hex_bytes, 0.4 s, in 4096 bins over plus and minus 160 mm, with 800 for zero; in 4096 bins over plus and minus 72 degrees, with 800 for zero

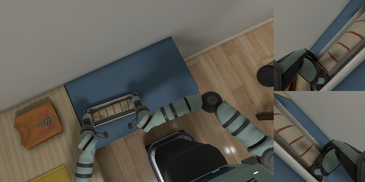R -9 1029 122, -5 99 13, -33 -14 93, 13, tips 14 20 91, 15 54 91, 6 36 58. L -239 1030 39, -5 99 13, 33 14 -93, 13, tips 14 -20 91, 15 -55 91, 6 -36 58. Base. Camera 1845, 0 99 17, 100 0 0

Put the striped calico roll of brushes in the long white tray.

7BC816605800800800C018008008007FA80D8008007FE8317B47E960F800800800C028008008008087FB8038007F480A800800800
